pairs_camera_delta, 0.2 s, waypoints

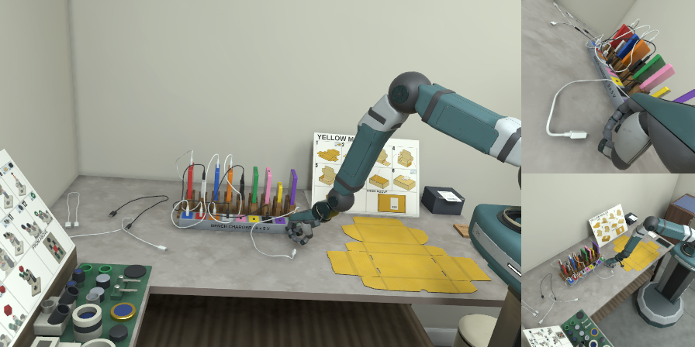R 113 219 1375, -13 91 39, -66 -38 64, 0, tips 18 40 106, 19 53 107, 7 43 73. Base. Camera 707, 10 -93 -37

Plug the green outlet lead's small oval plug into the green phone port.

position x=-2 y=-6 z=-11 rotation rx=+3.3 ry=-4.4 rz=-5.4 grip=+2 thumb thumb_x=+0 thumb_y=-6 thumb_z=+0 index index_x=-1 index_y=+7 index_z=+0 middle middle_x=+0 middle_y=+0 middle_z=+1 | base forward=+0 left=+0 turn_left=+0.0
